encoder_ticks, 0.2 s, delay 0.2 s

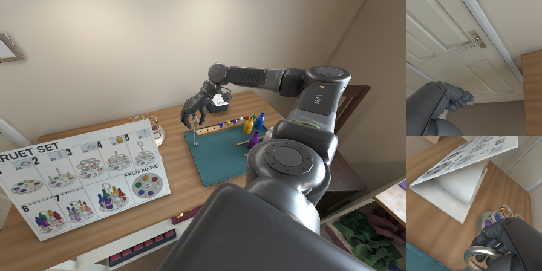R joints 80 95 -87 101 121 -60 -60, 357 -445 152, -1 0 -100, 56 83 -1, 33, tips 15 23 124, 21 71 125, 4 71 125, -13 72 122, -27 74 109. L joints 97 29 -46 78 56 -108 33, 566 210 458, 0 0 -100, -100 0 0, 96, tips 15 12 123, 21 -106 124, 4 -106 125, -13 -107 122, -28 -104 102. Torso joints 312. Base. Head -54 46. Camera 52 -67 603, 39 -56 -73, -81 -59 2
2955,3125,1058,3196,3426,1369,1360,33,15,23,124,21,71,125,4,71,125,-13,72,122,-27,74,109,3152,2377,1530,2935,2684,816,2418,96,15,12,123,21,-106,124,4,-106,125,-13,-107,122,-28,-104,102,312,0,0,2048,1433,2574

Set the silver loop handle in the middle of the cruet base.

2955,3126,1059,3199,3425,1369,1362,24,15,28,124,21,66,125,4,66,125,-13,67,122,-27,70,109,3152,2377,1530,2935,2684,816,2419,96,15,12,123,21,-106,124,4,-106,125,-13,-107,122,-28,-104,102,312,0,0,2048,1433,2574
